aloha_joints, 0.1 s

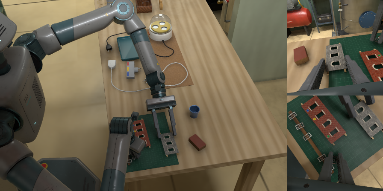R joints 64 37 -65 126 -109 95 26, 515 -102 24, 14 21 -97, 83 -56 0, 14. L joints 103 28 -139 97 46 19 -139, 650 -2 20, 16 -85 -50, -98 -19 0, 58. Torso joints 627. Camera 578 -848 1155, -2 69 -72, 100 0 -3
[1.792, 0.480, -2.425, 1.696, 0.805, 0.338, -2.419, 0.45, 1.118, 0.640, -1.137, 2.200, -1.905, 1.663, 0.448, 0.11, 0.627]

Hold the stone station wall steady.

[1.791, 0.481, -2.425, 1.696, 0.805, 0.339, -2.419, 0.44, 1.127, 0.635, -1.124, 2.205, -1.908, 1.670, 0.497, 0.10, 0.627]
